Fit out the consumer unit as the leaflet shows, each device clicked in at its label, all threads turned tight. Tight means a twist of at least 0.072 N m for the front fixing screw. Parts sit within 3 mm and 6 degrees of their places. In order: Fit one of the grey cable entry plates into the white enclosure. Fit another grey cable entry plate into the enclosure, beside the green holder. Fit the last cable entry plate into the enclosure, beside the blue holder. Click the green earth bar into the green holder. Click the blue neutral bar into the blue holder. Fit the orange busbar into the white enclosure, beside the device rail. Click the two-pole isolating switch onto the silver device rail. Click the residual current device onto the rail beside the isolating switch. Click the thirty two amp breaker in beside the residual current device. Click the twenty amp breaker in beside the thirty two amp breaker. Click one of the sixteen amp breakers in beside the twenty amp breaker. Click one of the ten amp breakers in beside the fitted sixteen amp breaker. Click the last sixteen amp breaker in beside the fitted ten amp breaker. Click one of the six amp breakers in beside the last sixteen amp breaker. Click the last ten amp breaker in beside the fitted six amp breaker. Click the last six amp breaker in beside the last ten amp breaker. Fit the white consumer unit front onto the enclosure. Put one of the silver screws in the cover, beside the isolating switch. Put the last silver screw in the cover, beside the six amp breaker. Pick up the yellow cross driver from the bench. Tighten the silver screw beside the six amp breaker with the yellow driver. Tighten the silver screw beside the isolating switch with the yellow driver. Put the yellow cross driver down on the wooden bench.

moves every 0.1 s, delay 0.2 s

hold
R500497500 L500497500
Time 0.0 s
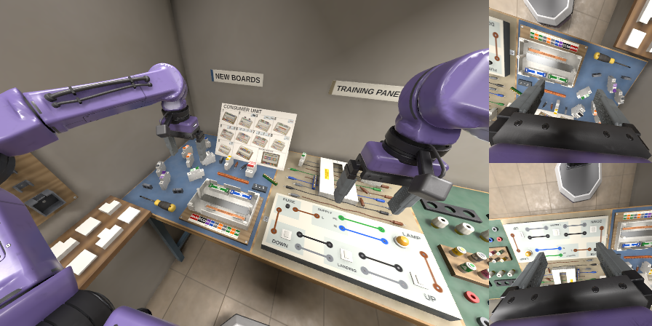C541 R566573302500600500403500525094e617532237 L457586357500600500403500526094e404536293 E515541

R500491500e500491500 L500491500e500491500
R500483500e500483500 L500483500e500483500
R500480500e501479500 L500480500e499479500
R500484499e501483500 L500484499e499483500
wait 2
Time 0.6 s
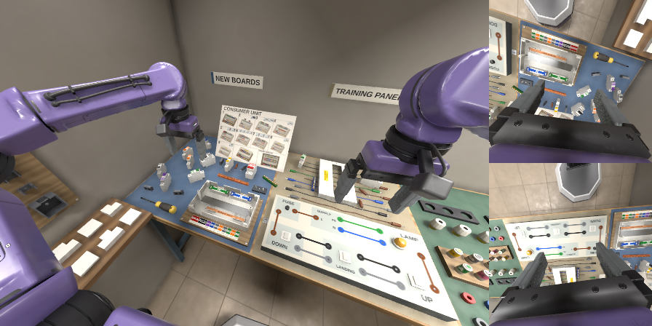C541 R566573302500600500403500525094e617531237 L457586358500600500403500526094e404535293 E515541

hold
hold
L500499500
hold
R501500500500500500491 L501500499500500500487
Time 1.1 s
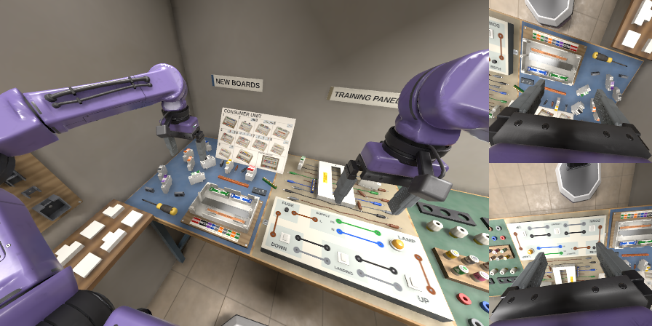C541 R566573302500600500403500525094e617532237 L457586357500600500403500526094e403536293 E515541

R508507500500503500500 L505505497500504500500
R517516499500506500476 L511512494500508500476
R530530498500510500500 L520521489500514500500
R541540498500513500480 L527528485500519500480
R550548497500516500500e528536482 L530531482500521500500
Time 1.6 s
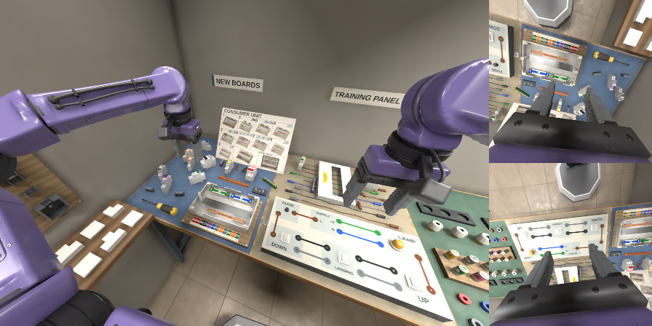C541 R570577302500600500405500531068e620534235 L460589356500600500405500533057e404536294 E515541

R553551497500517500486e528541480 L529530483500520500491
R551550497500517500500 L523525486500517500500
R546545498500515500494 L517518490500512500500
R536536498500512500500 L510511494500507499500
R526526498500509499500
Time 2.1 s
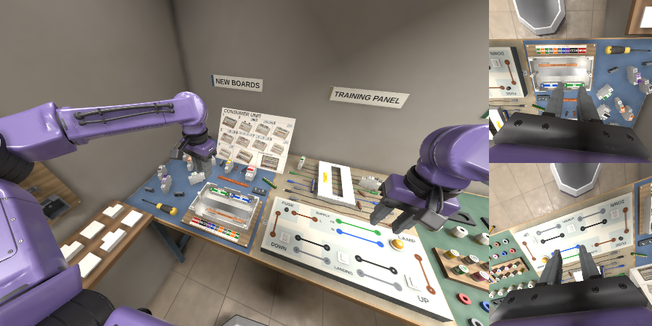C541 R592599301499600500415499553028e630550227 L471601349499600500418499557027e405539298 E515541

R515515499 L501502499500501499500
R507507500500503499500
hold
hold
L500499500
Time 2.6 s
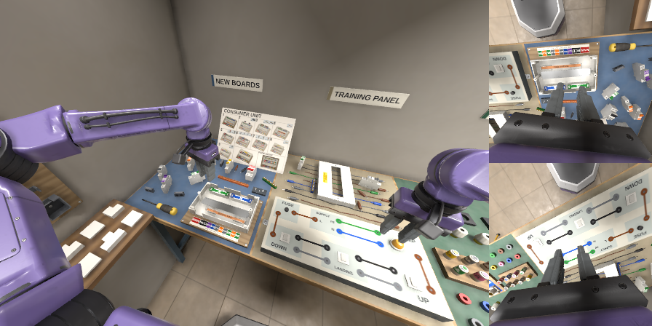C541 R597604300500600500419500558028e633555224 L472602349500600500419500558027e405539298 E515541

hold
B503500502
B513500510
B528501523
B543501536
R499502507 L499504507 B555502545
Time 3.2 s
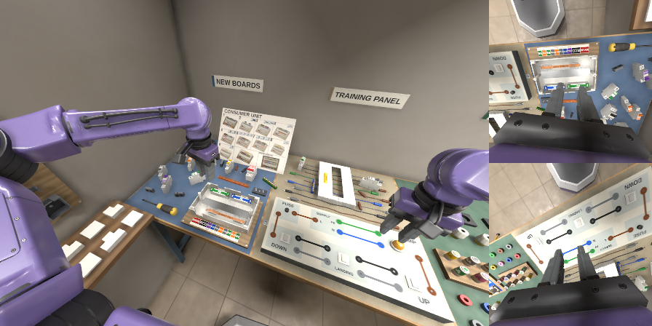C541 R597604301500600501419500559028e633555230 L472601349500600501419500558027e405539301 E515541

B562503550
B563503553
B560503548
B552502540
B540501532
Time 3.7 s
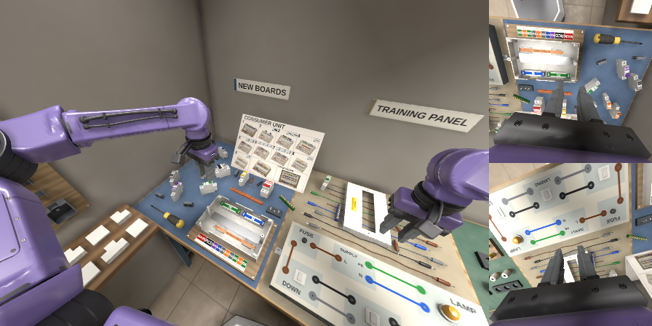C541 R597604300500600500419500559028e633554228 L472602349500600500419500558027e404539298 E515541

B524501519
R501499496
L500497494
R500498494
hold
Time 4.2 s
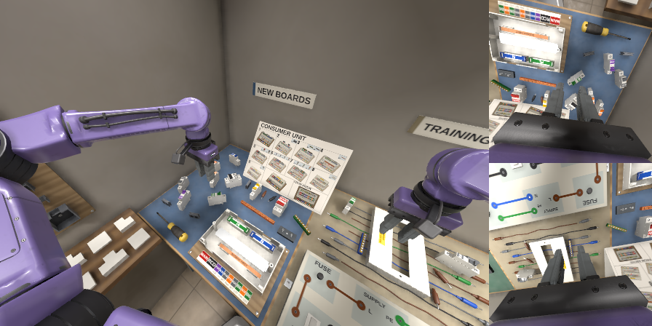C541 R597604300500600499419500559028e632554223 L472602348500600499419501558027e405539297 E515541

L501501503
hold
hold
hold
hold
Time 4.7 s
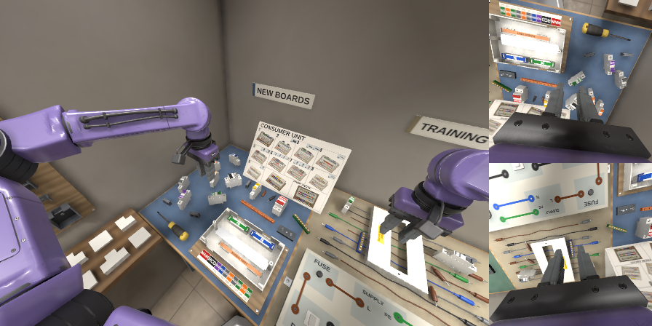C541 R597604300500600500419500559028e633555224 L472602349500600500419500558027e405539297 E515541

hold
hold
E499501
E491514
E473541
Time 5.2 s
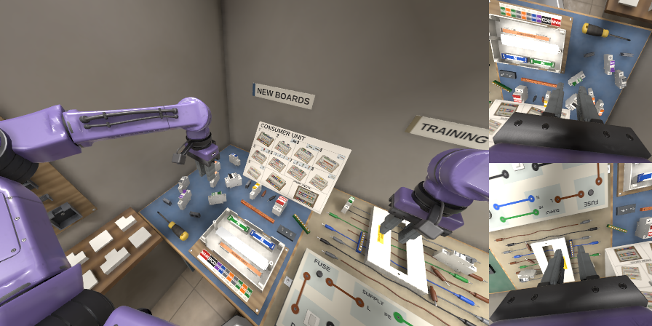C541 R597604300500600500419500559028e633555224 L472601349500600500419500558027e405539298 E515541

E454570
E443587
E448579
E465553
hold
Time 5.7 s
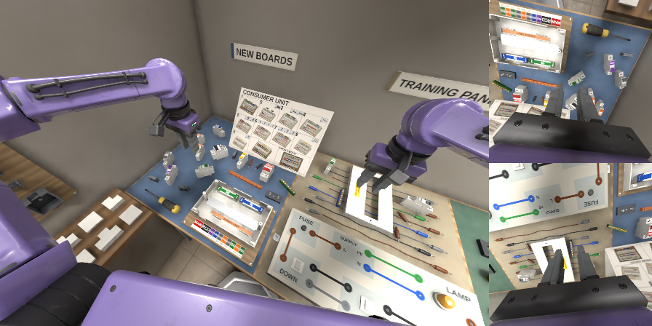C556 R584599318500600500410500544028e632550249 L452597345500600500410500544027e395535284 E505556

hold
hold
hold
hold
hold
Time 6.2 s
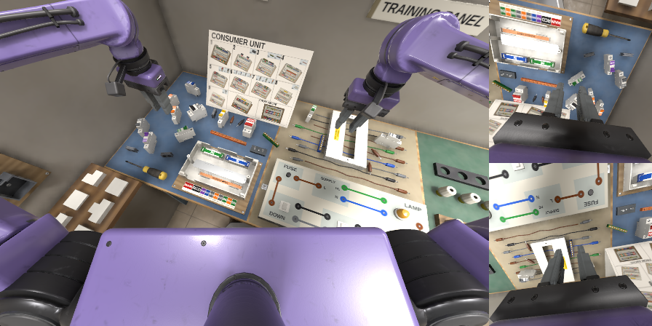C564 R576597327500600500407500536028e630548263 L443595342500600500406500535027e391533276 E500564

L498505503500494500500
L495511507500488500500
L491519512500479500500
L488524515500473500500
L485529518500467500500e505504510
L483532521500464500500e506505512
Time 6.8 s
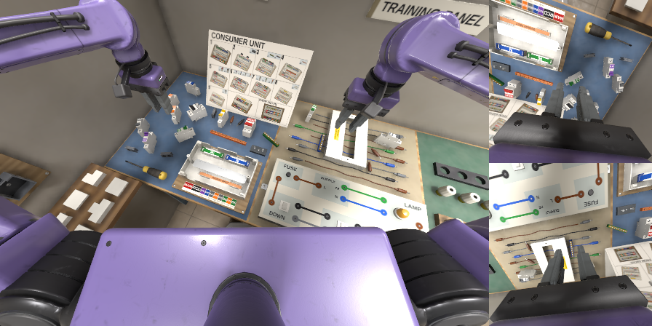C564 R576597327500600500407500536028e630548263 L440600345500600500401500517027e392533277 E500564

L483534522500461500500e507506514
L483534522500461500500e509505515
L483534522500461500500e509505516
L483534521500462500500e510506516
L484531520501465501500e510506516
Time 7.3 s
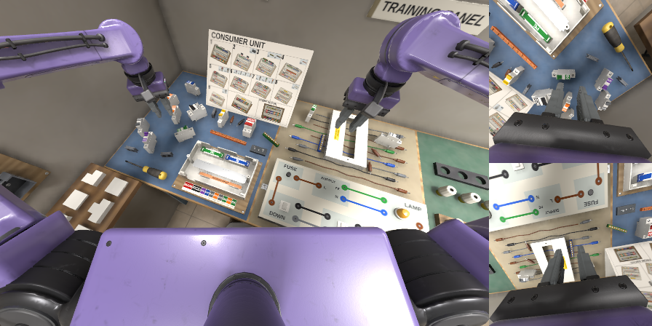C564 R576597327500600500407500536028e630548263 L434613354500600499407500464027e396534283 E500564

L487527517501470501500e509506513
L490520513501477500500
L493514509501484500500
L496507505501491500500
L498503502500496500500
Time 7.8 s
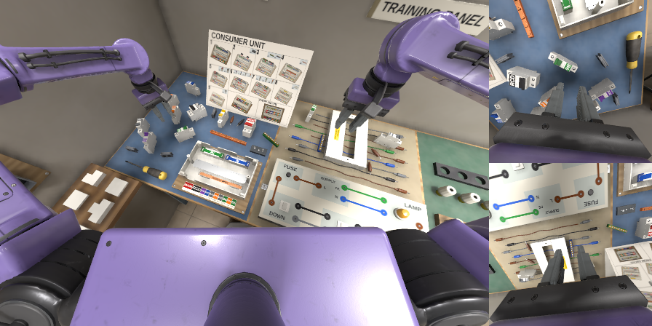C564 R576597327500600500407500536028e630548263 L428624360500600500429500429027e399537288 E500564

hold
L500500500
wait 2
B501500504
B505500516
B510500535
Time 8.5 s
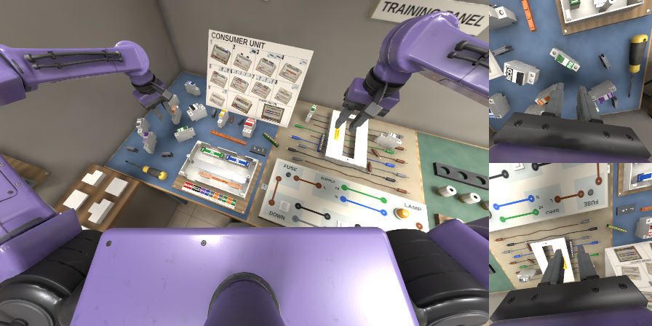C564 R576597327500600500407500536028e630548263 L428625361500600500432500427027e400537289 E500564

R498500502 L498501500 B515501551
L496502501 B519501561
B521501565
R498500501 B521501565
B519501561
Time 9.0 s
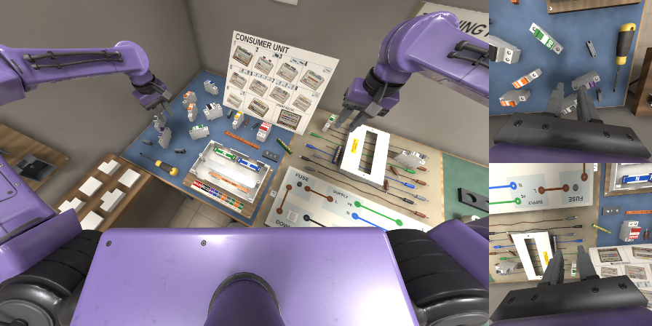C564 R576597327500600500407500536028e629548267 L428625361500600500432500427027e398537287 E500564

B516501553
B511500538
R501499498 B505500521
L502499499
R504499496 L504498499
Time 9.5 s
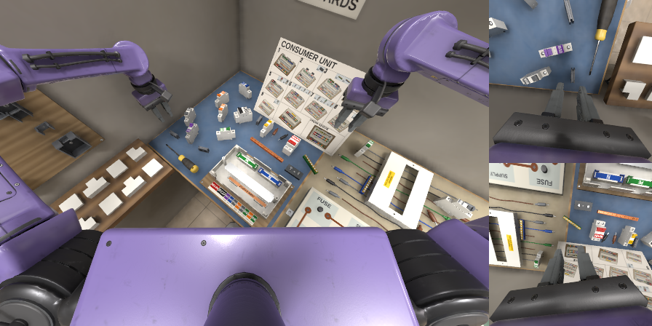C564 R576597327500600500407500536028e630547263 L428625361500600500432500427027e400537288 E500564

hold
hold
hold
hold
R500500500
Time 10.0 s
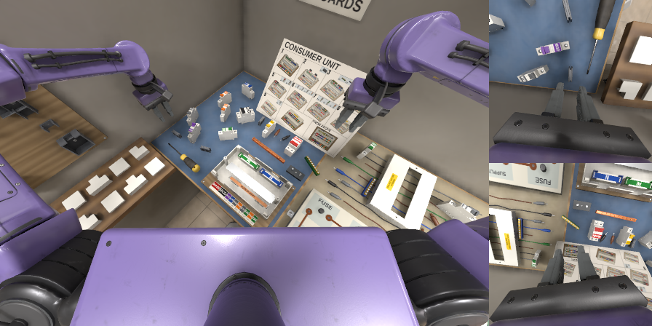C564 R576597327500600500407500536028e630548263 L428625361500600500432500427027e399537289 E500564

hold
hold
hold
L500508500500497500500
L501517499500494500500
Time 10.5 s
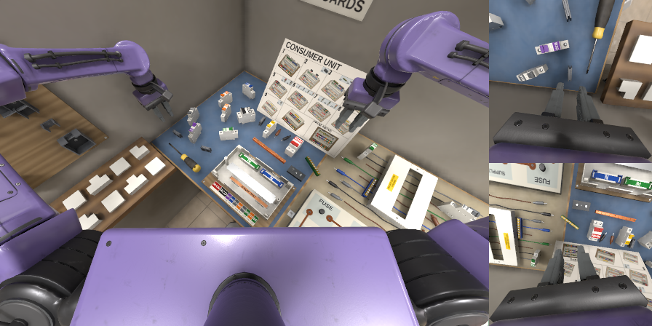C564 R576597327500600500407500536028e630548263 L428625361500600500432500427027e400537289 E500564

L503530498500491500500
L503538499500490500500
L503542499500491500500e505515513
L502540500500493500500e504517513
L501533499501495500500
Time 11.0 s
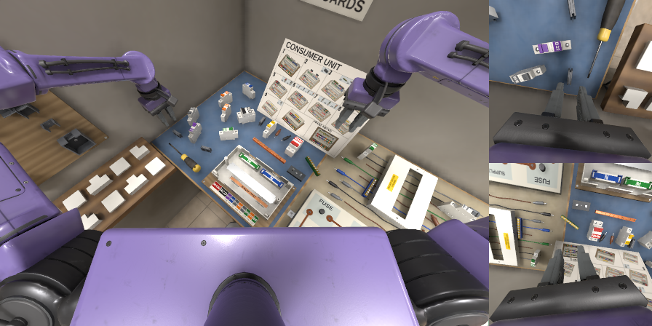C564 R576597327500600500407500536028e630548263 L429636361500600500440500420027e402540293 E500564

L501524499
L500514499
L500506500500500500500
L500502500
hold
